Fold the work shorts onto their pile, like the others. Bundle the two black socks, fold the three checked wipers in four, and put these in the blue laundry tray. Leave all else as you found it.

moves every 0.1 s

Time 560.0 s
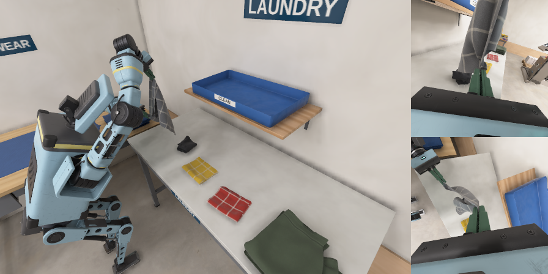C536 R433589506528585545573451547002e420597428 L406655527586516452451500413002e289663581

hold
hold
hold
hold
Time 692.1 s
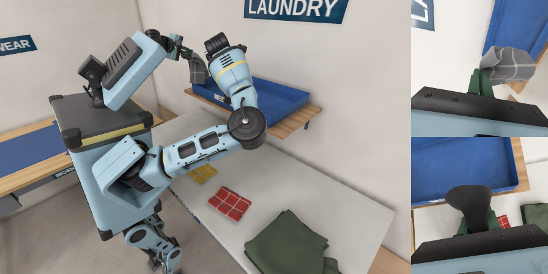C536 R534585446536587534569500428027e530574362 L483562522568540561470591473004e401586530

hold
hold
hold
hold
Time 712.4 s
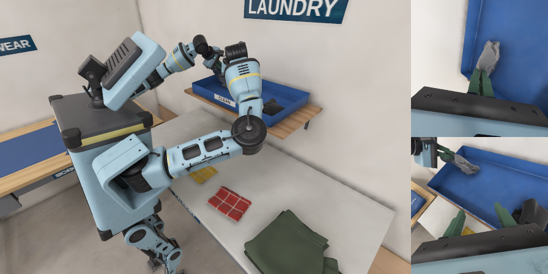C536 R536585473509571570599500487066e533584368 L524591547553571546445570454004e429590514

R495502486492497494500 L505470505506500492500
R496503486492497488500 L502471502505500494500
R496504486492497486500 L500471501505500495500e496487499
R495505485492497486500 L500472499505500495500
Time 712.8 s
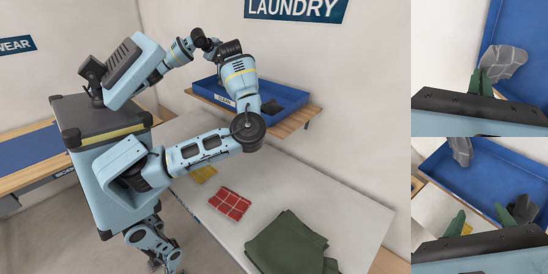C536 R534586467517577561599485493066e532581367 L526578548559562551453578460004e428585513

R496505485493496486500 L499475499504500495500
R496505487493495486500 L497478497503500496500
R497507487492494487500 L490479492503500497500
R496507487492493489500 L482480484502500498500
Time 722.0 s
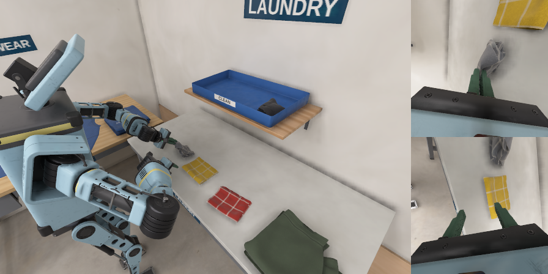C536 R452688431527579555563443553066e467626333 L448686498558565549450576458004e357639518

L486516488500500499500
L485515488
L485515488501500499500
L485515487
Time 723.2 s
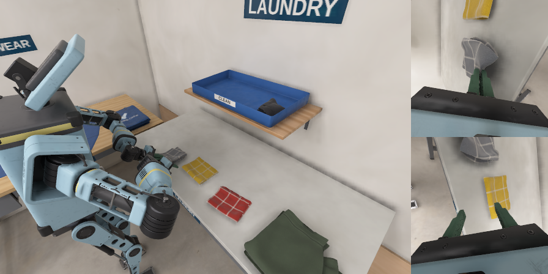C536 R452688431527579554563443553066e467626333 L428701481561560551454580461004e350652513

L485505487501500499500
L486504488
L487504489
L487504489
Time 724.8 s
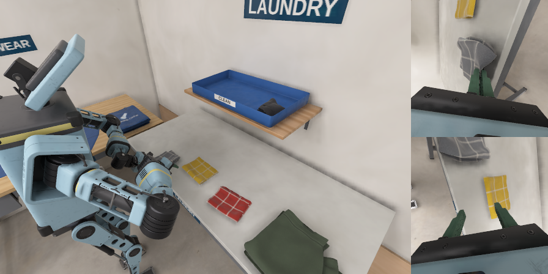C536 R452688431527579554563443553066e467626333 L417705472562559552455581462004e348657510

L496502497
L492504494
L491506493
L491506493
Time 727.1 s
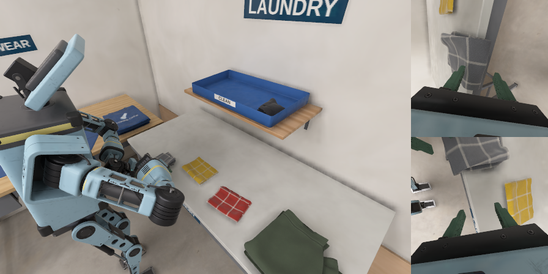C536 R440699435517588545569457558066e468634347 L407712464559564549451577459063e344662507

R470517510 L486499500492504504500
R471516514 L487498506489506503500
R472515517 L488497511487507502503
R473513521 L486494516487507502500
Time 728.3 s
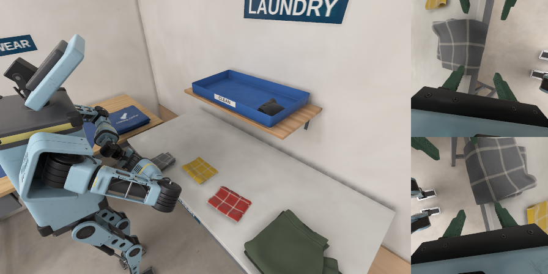C536 R419710448516588545569458558066e461648367 L396709471559578519438559448066e326650526

R497510507 L498508506502501498500
R496515511501500499500 L498513510503501496500
R497515512 L501514511503500496500
R500514512501500499500 L504513510502500497500
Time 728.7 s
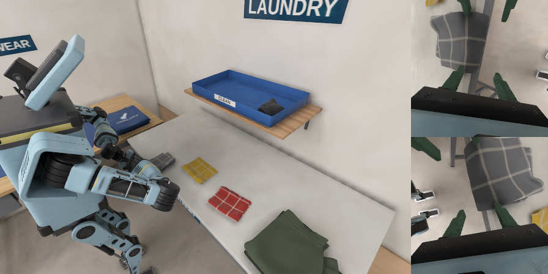C536 R418716452517587546569456558066e459652371 L396714475563575521441564450066e323651526

R505513512501500499500 L509511511502500497500e501499500
R506513509 L509509510502500497500
R505513504499500500500 L506505505
hold
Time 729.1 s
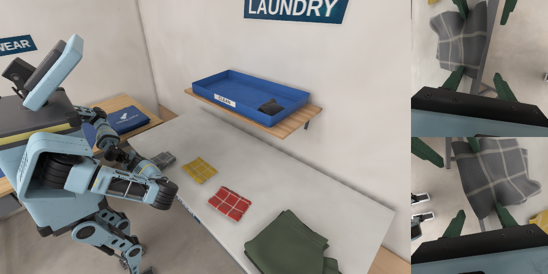C536 R420717457519585549567452556067e457653373 L399717478566572523443567452067e323651525

hold
R502505500496500503496 L501499502500500501496
R502498501 L502496503500500501491
R503496502497500502492 L504494504
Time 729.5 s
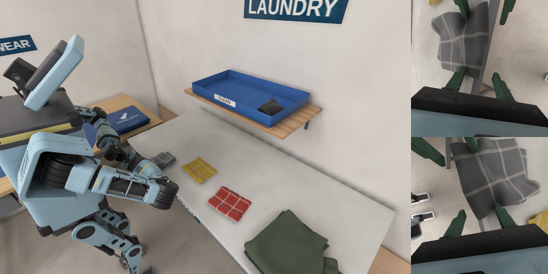C536 R420717457519586548567453557063e458652373 L399716479566572523443567453058e323651526

R504495503498500501483 L504495504499500501489
R503495503499500501500 L504494503
R502495502499500501489 L503495502500500500488
R502495501 L503495502
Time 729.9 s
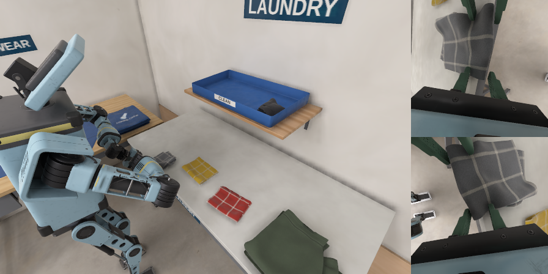C536 R421715458518587547568455558035e459651374 L401714480565572523443567452035e323649527

R501496500500500500490 L502495502500500500489
R500496499 L501495501
R499495499500500500490 L500496500500500500490
R498496498500500500490 L500496500
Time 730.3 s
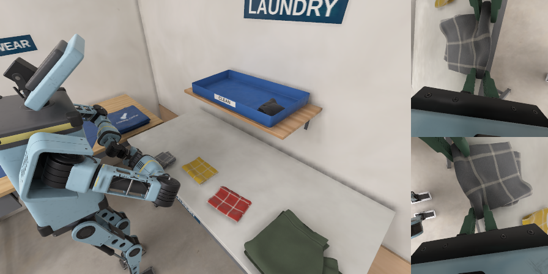C536 R422713458518587547568455558016e459650374 L402712480565572523443567452014e323648527

R497497498500500500492 L499495500500500500493
R498498498500500500492 L499497500500500500493
R499499499500500500493 L500499500500500500495
R500500500500500500494 L500500500500500500495
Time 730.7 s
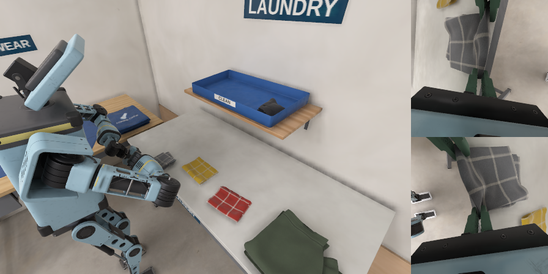C536 R421712457518587547568455558007e459650374 L401711480565572523443567452011e323647528

L500500500500500500495
L500500500500500501495
L500501500500500501495
hold
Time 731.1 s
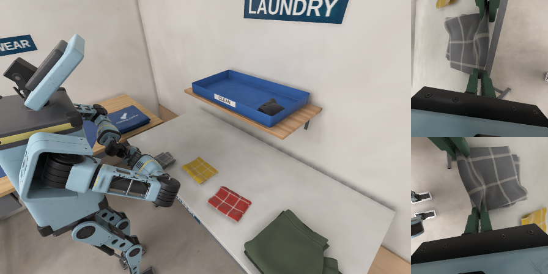C536 R421712457518587547568455558006e459650374 L401710480565573523443567452009e324647528

hold
hold
hold
R501493501 L502493501499500500500
R503487502 L503485502498500501500
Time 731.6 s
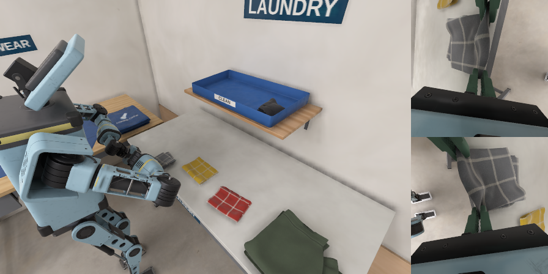C536 R421710458518587547568455558006e460649374 L402710480565573523443566452009e323647528

R504484503501500500500 L504482503498500502500e506487507
R504484504 L505484504498500502500
R505483504501501499500 L506484505498500502500
R507483505 L506482505498500502500
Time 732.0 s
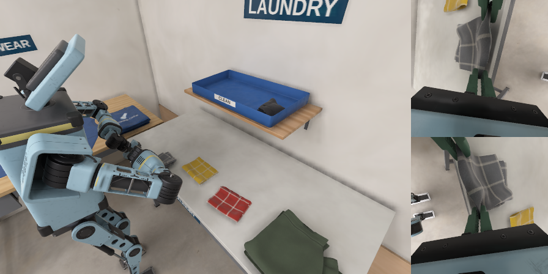C536 R423702459519586548568453557006e462646375 L404701482563575520441563450009e325641531

R507483506e506487505 L507482506498500503500
R508482507 L508482507498500503500
R509481508500500499500 L510481508498500502500
R510481508 L510482509498500502500
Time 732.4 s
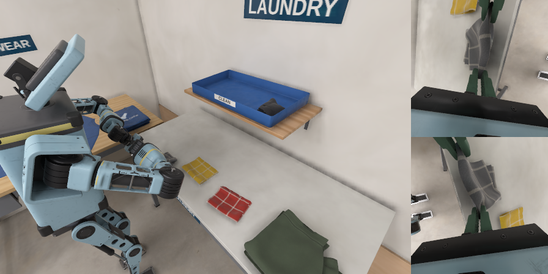C536 R427695462520585548568453557006e464641377 L407694485560578518439559448009e327635533

R510481509501500499500 L511481509498500502500
R511481509 L511482509498500503500
R512481510 L512482510498500503500
R513481510 L513481510498500502500
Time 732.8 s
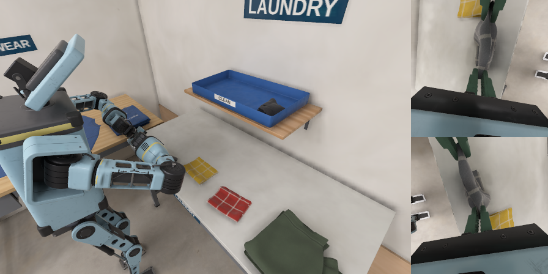C536 R433686467521585549567451556006e466636378 L413684490557581515436555446009e329628536

R512481510501500500500 L513480510498500502500
R512480509501499499500 L513480509498500502500e508481503
R511478508 L512479509499500502500
R511476508 L511476508499500502500
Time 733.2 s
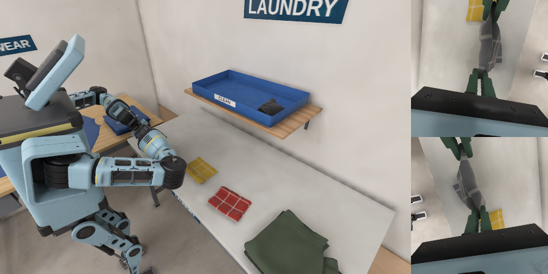C536 R438677471521584550566450556006e468630379 L419675494554583514435552445009e332621537

R510474507 L510474507
R509472506 L509473507
R509469506 L509470506
R507471505 L508471505500500501500
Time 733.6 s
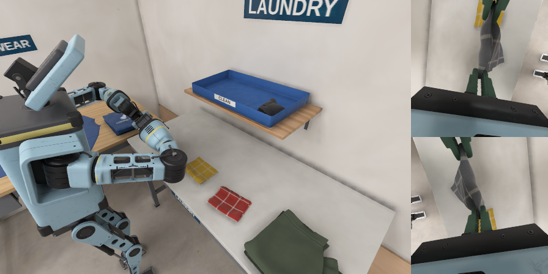C536 R442664473521584550566450556006e470623380 L423662496554583513434551444009e334614538

R504482503 L505482503
hold
hold
hold
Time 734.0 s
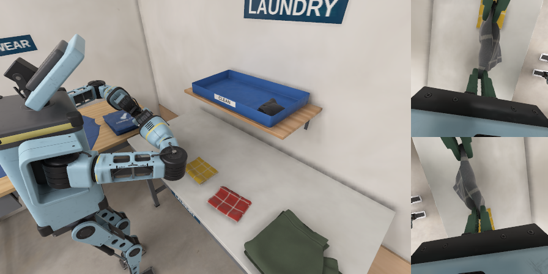C536 R443661474521584549566451556006e470621381 L424660497553584513434550444009e335611538

hold
hold
hold
hold
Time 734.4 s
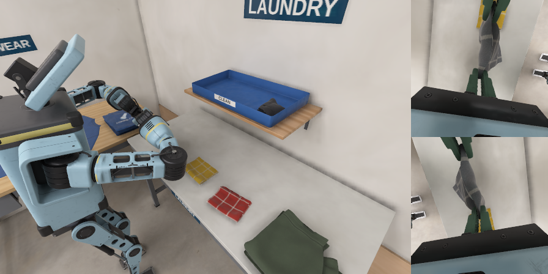C536 R443661474521584550566450556006e470621381 L424659497553584513434550444009e335611538

hold
hold
R505481502501501498500e502486502 L504481502502499499500
R509462503502502495500 L509463504504498498500
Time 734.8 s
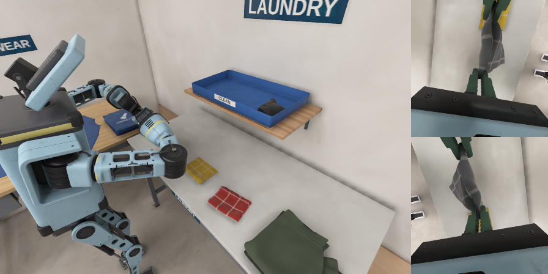C536 R444655475524583550566448555006e471619381 L425654497554583515435552445009e335610538

R510454504503502494500 L510455505505498497500
R510458503502502494500 L510458504506499497500e509475497
R510456503502502494500 L510456504506499497500e510473496
R509455503502501494500 L510455505505498498500e509474495
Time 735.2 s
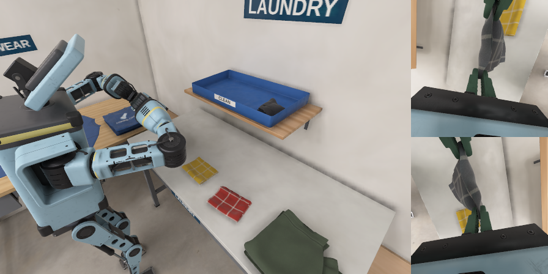C536 R449636476533579552562440551005e471608383 L429634499557579523439560448009e339598536

R509456503502501495500 L509457504505498498500e509476495
R509454503502502494500 L509455503506498497500
R508456502502502494500 L508457503506498497500
R507455502503502494500 L508455503505499497500
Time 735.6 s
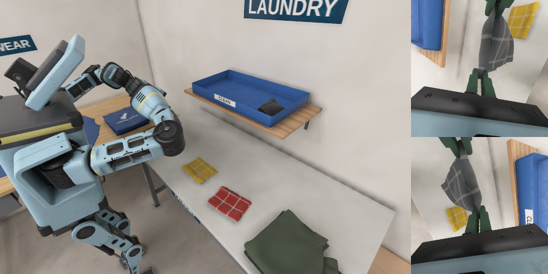C536 R453616477540574554558434548004e471597385 L433615500559574531443566451009e343588534

R507456502503501495490 L507456503505500497500
R507455502503500495500 L507455503504500496500
R507455502504500495500 L507455502504500495500e502477492
R506455502504500496500 L507455502504500495500e502477491
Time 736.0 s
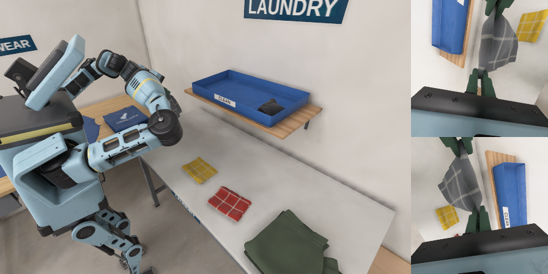C536 R456596478546568557553428544004e469587386 L436595501564568535447572455009e344579530

R506455501504500496500 L507455501504500495500e502479491
R506454501505500495500 L507455501504500495500
R506455501504500495500 L506455501504500495500
R505454501504500495500 L506454502504500496500
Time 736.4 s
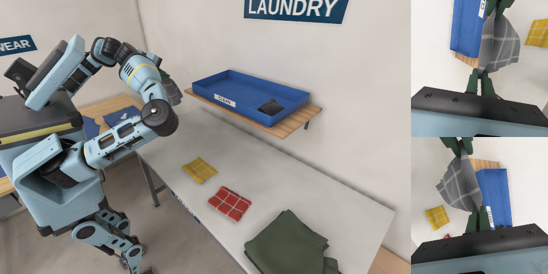C536 R459576478550562560548422540004e466577386 L439575502568562539452578460008e345570526

R504454501504500496500 L506454501504500496500
R504458500504500496500 L505458500504499495500
R503474500503500497500 L503474500
R501492500 L501492500501500499500
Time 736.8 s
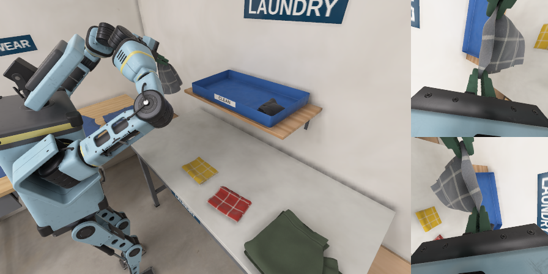C536 R460562478553557563544418537004e463570386 L440561502571557542457582463008e347563522

hold
L500500501
hold
hold
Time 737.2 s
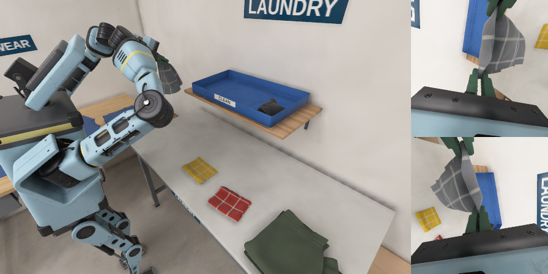C536 R460562479553557563544418536004e463570387 L440561502571557542457582463008e347563522

hold
hold
hold
hold
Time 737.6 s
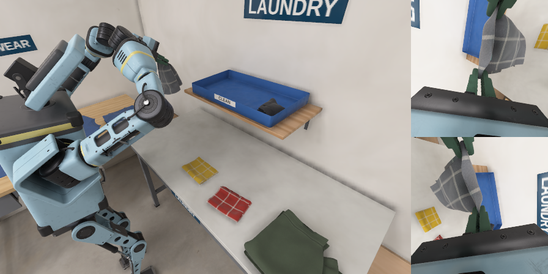C536 R460562479553557563544418537004e463570386 L440561502571557542457582463008e347563522

hold
hold
hold
hold
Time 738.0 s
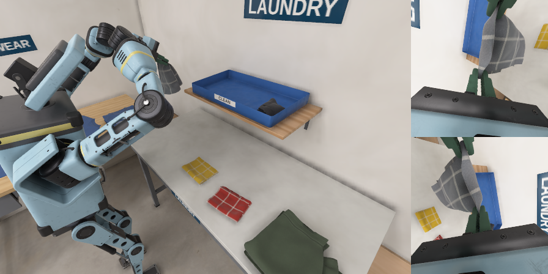C536 R460562478553557563544418537004e463570386 L440561502571557542457582463008e347563522

B506499500
B518497500
B533495500
R507503504 B545494501
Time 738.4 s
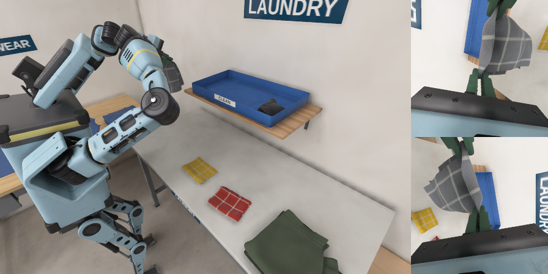C536 R467562483553556563544418536004e470570390 L447560506571556542457582463008e353563526

B554492501
B557492500
B557492500
B551493501
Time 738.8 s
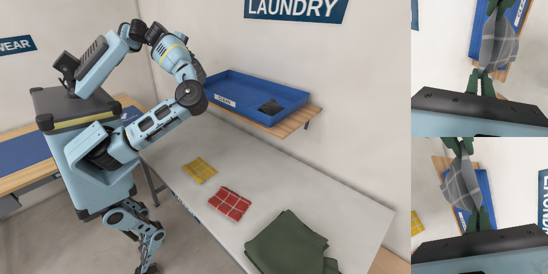C536 R490562497553557563544418537004e491570403 L470561521571557542456582463008e374563539

B542494501
B530495500
B516497500
hold
